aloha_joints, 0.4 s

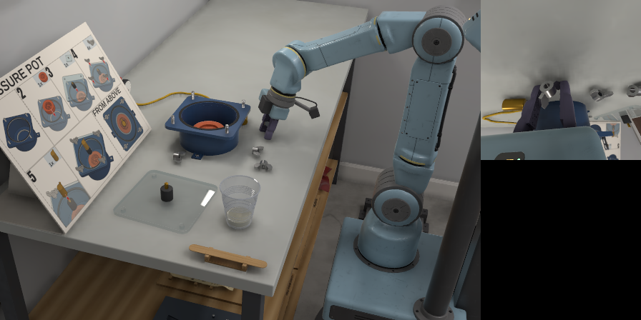R joints 1 -7 -6 126 -4 58 -62, 394 -16 16, 23 14 -96, -54 84 -1, 28. Torso joints 255. Camera 132 1173 732, 22 -81 -55, -96 -29 3
[0.024, -0.117, -0.110, 2.191, -0.065, 1.008, -1.088, 0.39, 0.255]

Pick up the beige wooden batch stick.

[0.025, -0.110, -0.112, 2.196, -0.062, 0.998, -1.090, 0.00, 0.255]
